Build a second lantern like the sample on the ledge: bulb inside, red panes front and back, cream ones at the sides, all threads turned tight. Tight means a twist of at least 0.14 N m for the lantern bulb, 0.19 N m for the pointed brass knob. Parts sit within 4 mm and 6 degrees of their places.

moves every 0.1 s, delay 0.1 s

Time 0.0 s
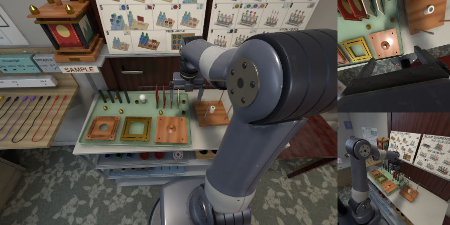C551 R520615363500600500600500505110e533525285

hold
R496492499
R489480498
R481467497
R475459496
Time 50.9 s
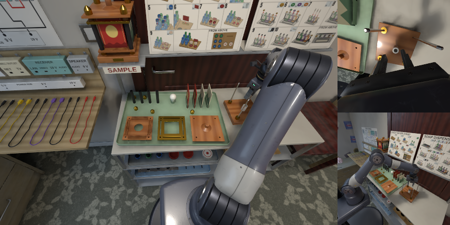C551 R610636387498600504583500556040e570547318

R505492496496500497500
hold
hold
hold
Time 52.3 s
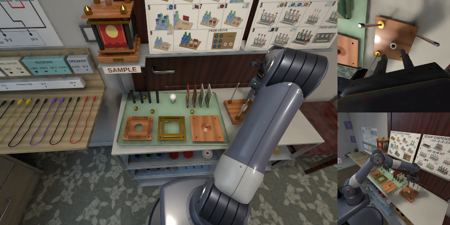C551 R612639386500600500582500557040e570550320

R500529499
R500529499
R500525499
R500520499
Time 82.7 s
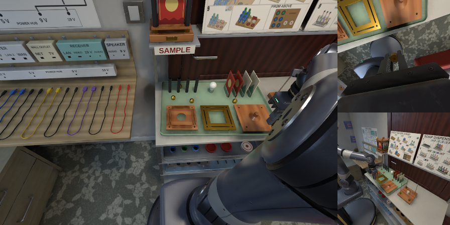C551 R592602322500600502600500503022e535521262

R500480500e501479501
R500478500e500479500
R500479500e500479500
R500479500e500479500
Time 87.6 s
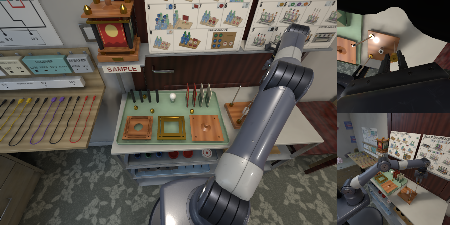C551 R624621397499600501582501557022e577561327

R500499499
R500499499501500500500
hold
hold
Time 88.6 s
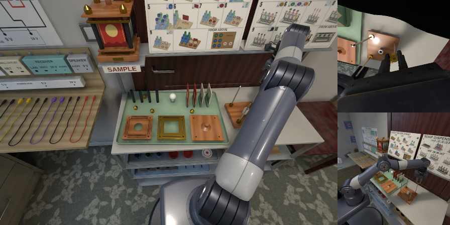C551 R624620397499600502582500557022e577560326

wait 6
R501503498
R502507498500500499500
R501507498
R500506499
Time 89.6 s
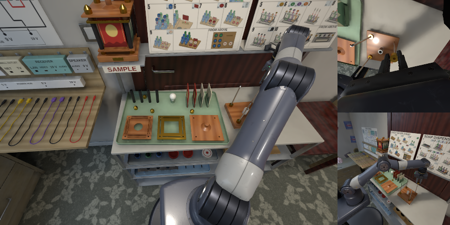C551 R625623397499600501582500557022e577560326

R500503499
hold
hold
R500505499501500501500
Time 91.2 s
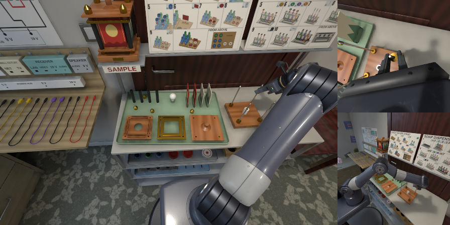C551 R624639398467581549582500557021e588558315

R500540499
R500539499
R500533499
R500523499
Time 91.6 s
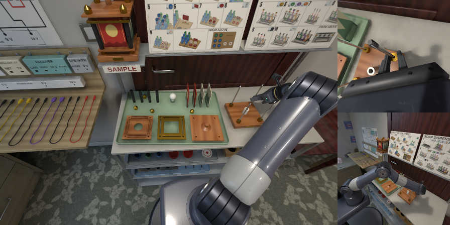C551 R624655397465579551582500557021e592566318

R500515499
R500507499
hold
hold
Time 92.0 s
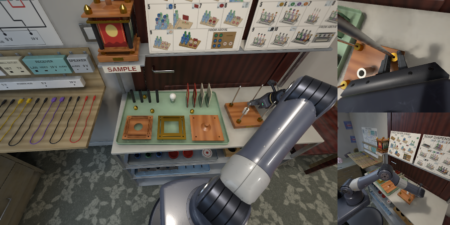C551 R624661397465579551582500557021e593568319

R500499499500500500510
hold
hold
hold
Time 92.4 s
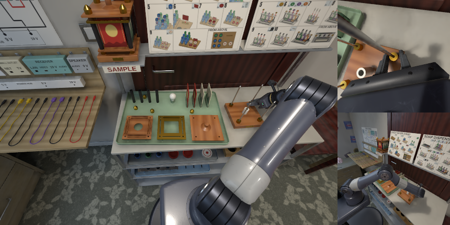C551 R624661397465579551582500557031e593568319

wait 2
R499486500
R499473500
R499465499
R499464499
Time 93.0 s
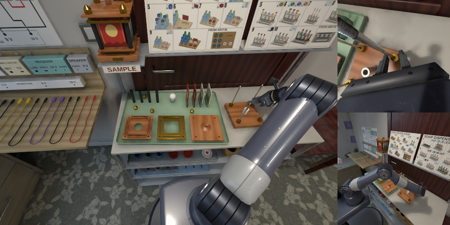C551 R624654397465579551582500557031e591563317

R500462499
R500463499
R499463499
R499462499
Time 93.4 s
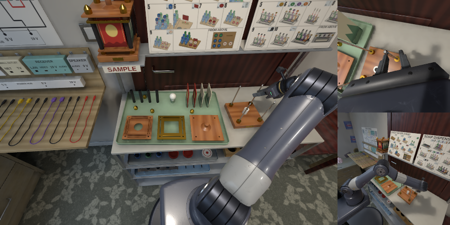C551 R624638397465579551582500557031e588557314

R498462499
R495460499500501499500
R488456497499502499500
R479455494498502499500
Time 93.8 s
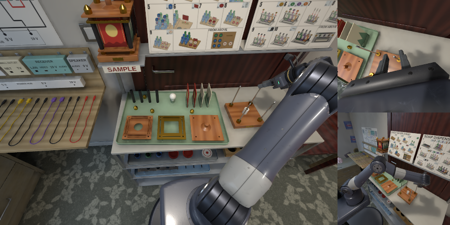C551 R623621397466579551583499556031e583549310

R469466491496503498500
R459480489495505497500
R452494487495506497500
R450503485495505497500
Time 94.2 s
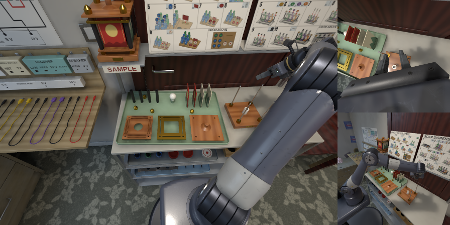C551 R608609394472583548586500550031e569537303

R448507485494506497500
R449507485494506497500
R448507485494506497500
R448507485494506497500
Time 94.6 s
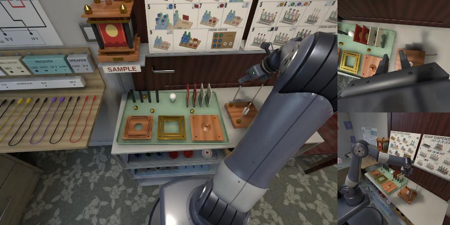C551 R586612388480588543591500542031e554529294

R449507485493506497500
R448507485493506498500
R449506486494506498500
R449507486494506498500
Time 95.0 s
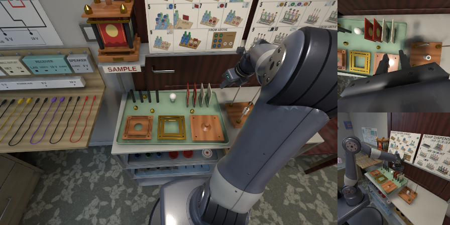C551 R563615382488593536594499534031e544525287

R448507485493506499500
R449507485493506499500
R449507485494506499500
R449506485494506499500
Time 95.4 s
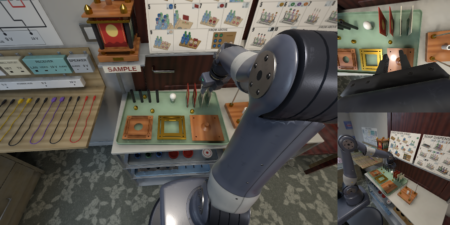C551 R541618376494596527597499525031e538524284

R449506485493506499500
R448507486493506499500
R448507486493506499500
R448507485493506500500
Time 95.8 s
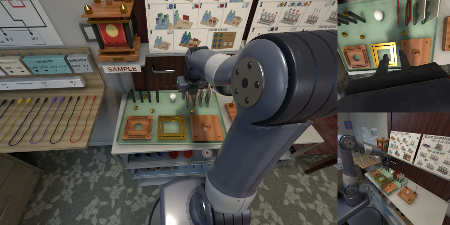C551 R518621370498598518599499516031e532525286

R448507485493506500500
R448506485493506500500
R449506486494506500500
R450509486494506501500
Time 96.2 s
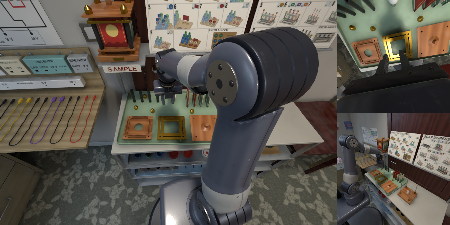C551 R496624364501600509600498507031e524527291

R459523488494505501500
R470539491496504501500
R479545495497503501500
R484544496
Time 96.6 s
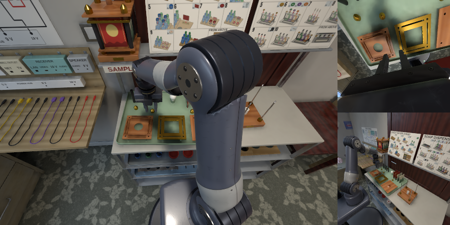C551 R479636360501600502600499500031e515532299

R492538497499501501500
R498528498
R501515499
hold
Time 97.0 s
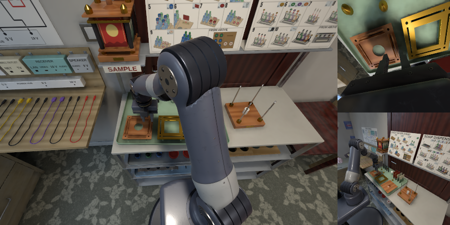C551 R476651359501600500600499498031e510537305

hold
R501499500
R501501500500500500497
R501509500
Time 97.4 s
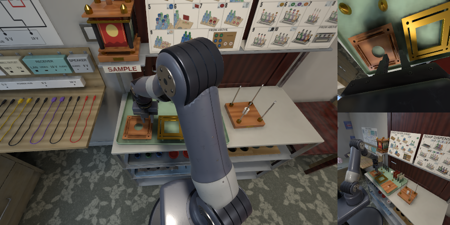C551 R476652359501600500600499498030e510537306

R501517501500499500500
R501522501
R501522500
R501518499
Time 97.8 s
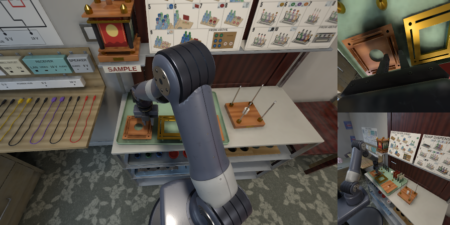C551 R476661359501600500600499499028e507541310

R501512499
R501506499
hold
hold
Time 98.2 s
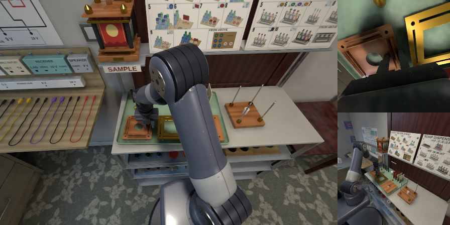C551 R476664359501600500600499499028e506542312

R501499500
hold
R502500500
R502500500
hold
R501499500
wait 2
R501499499500500500472
hold
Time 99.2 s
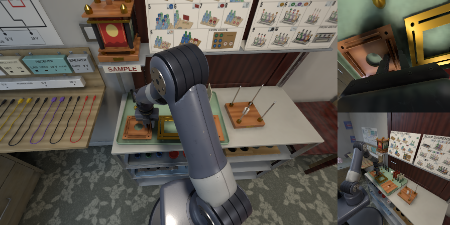C551 R476664360501600500600499499028e506542312

hold
hold
hold
hold
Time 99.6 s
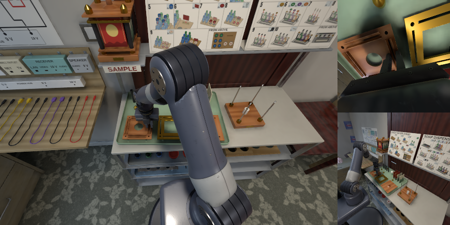C551 R476664359501600500600499499014e506542312

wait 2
R508489500500502501500
R517479501500505501500
R532475501500510500500
R544477501500513500500
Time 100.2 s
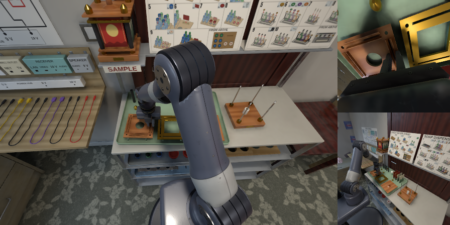C551 R481659360500600500600500494014e512538308

R550478502500515500500
R550478502500515500500
R550478502500515500500
R550478502500516500500
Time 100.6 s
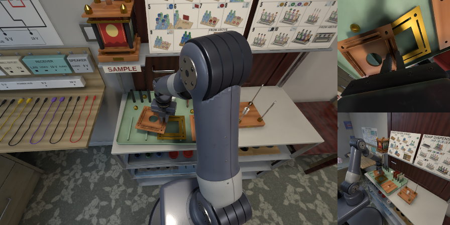C551 R502650360500600500596500472014e524531302

R550478502500516499500
R550478502500515499500
R550478502500515500500
R550478502500515500500
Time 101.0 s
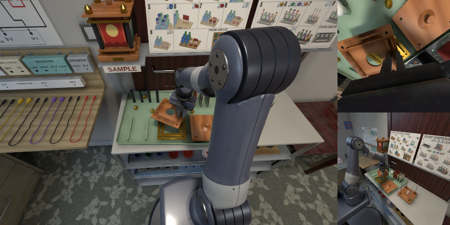C551 R523640361500600500587500451014e533528296

R550478503500515499500
R549478503500515499500
R549478503500515500500
R550477502500516500500
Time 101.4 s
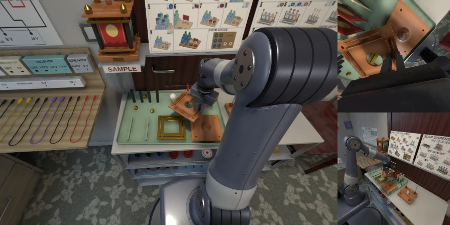C551 R544631362500600500574500432014e540526291

R550478503500516500500
R550478503500515499500
R550478503500515499500
R549478503500515500500
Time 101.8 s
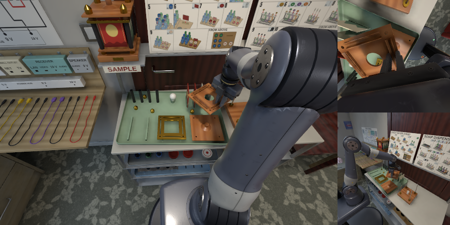C551 R566622363500600499556500417014e545526290

R550480503500515500500
R551482502500516500500
R552486502500516499500
R552493503500516499500
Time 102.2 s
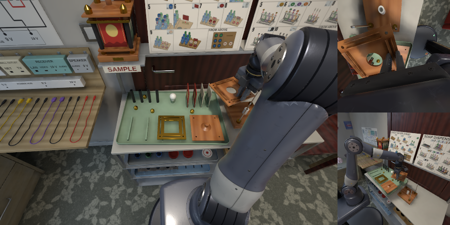C551 R588613364499600499535500406014e553528294

R552501503500516500500
R550509503500515500500
R536514502501511499500
R522515501501507499500
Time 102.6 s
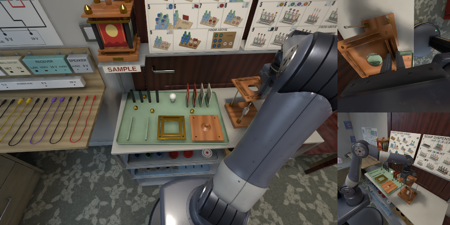C551 R609615365499600499512499401014e563534300

R509509500
R502503499500501500500
hold
hold
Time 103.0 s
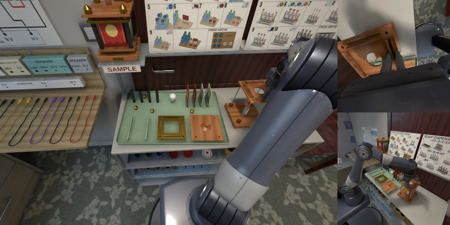C551 R613619365499600499508499400014e564535301

hold
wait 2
R498499499
hold
hold
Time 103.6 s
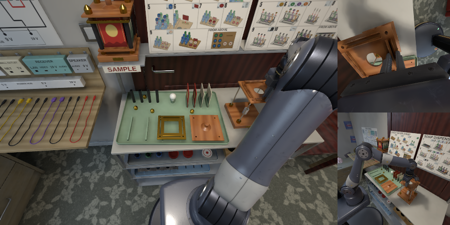C551 R612619365499600499508499400014e564534301

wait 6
R500503499
R501507499500499499500
R501508499
R500506499
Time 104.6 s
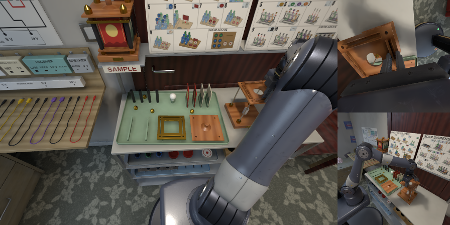C551 R613621365500600499509499400014e565535302

R500503499
hold
hold
R499511499
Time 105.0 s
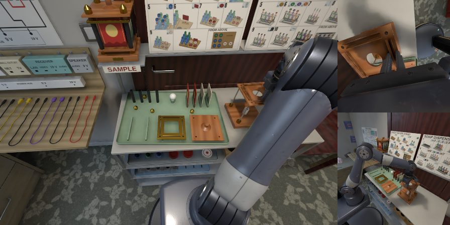C551 R613622365500600499509499400014e565535302

R499523499
R500530500
R500532500
R499532500
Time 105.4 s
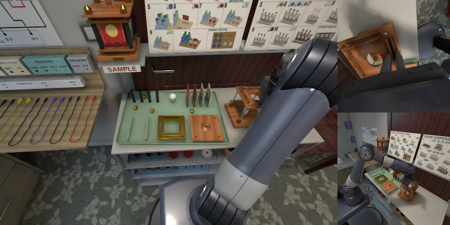C551 R613633365500600499509499400014e567538305

R499533499
R500533500
R500532500
R500527500
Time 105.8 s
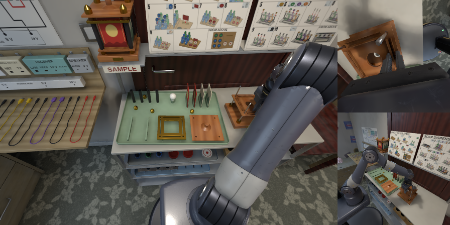C551 R613647365500600499509499400014e571542310

R499521499
R499516499
R500510499
R500505499
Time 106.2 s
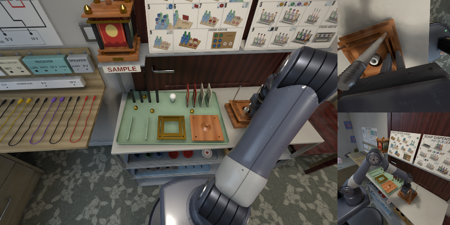C551 R613656365501600499509499400014e572545313

hold
hold
hold
R499501499500500501512
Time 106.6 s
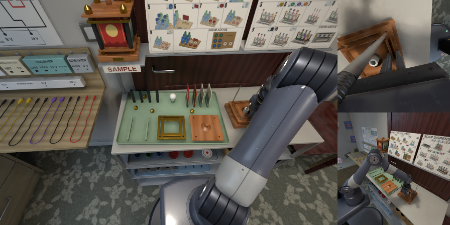C551 R613657365501600499509499400014e572545313

hold
hold
R500499500
hold
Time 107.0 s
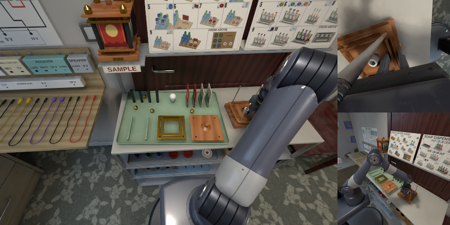C551 R612657365500600499509499400026e573545313

hold
hold
R500487499500500500528
R500475499
R498467499
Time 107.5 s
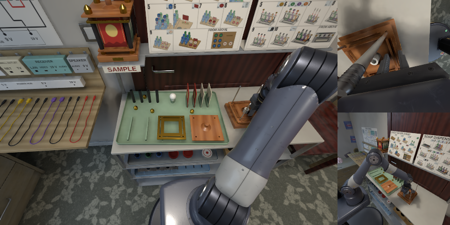C551 R613652365500600499509499400034e571543311

R494466499500498499500
R479474498500492499500
R463483497500486498500
R454489497500483497500
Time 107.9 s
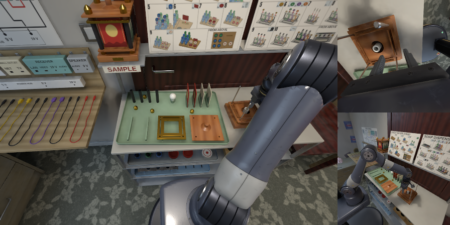C551 R604641365502600500520499402054e563536305

R452491497501482497500
R453492497501482498500
R453492498501483498500
R452494502501482498500
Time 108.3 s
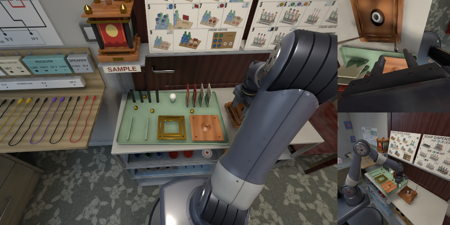C551 R584637364507600502545499411054e552530299

R451497507502482498500
R451501512502482499500
R452504516501482499500
R452504518502482499500
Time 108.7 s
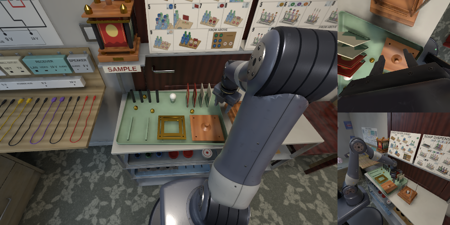C551 R563638369509599506567499426054e544529299

R451504519502482499500
R452504517502483499500
R452505518503483499500
R452504518503482499500
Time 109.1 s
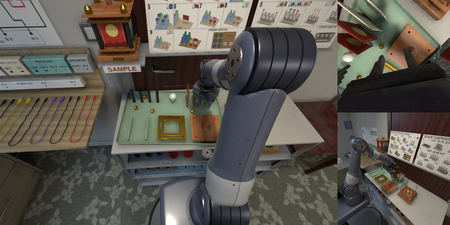C551 R542640377509599512584499446054e537531303

R451504518503482499500
R451504518503482500500
R451504519502482500500
R454504520502483500500
